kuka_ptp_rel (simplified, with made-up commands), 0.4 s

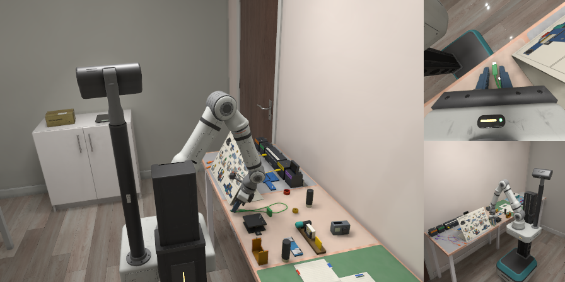R joints 79 28 132 25 44 -161, 183 -294 24, 22 38 -90, 87 -50 0, 23. Torso joints 453. Base. Camera -1017 50 900, 90 -18 -39, -21 -98 -3

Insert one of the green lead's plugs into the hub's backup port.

PTP_REL {A1 -0.07, A2 1.37, A3 -0.06, A4 0.65, A5 -1.17, A6 -0.79}
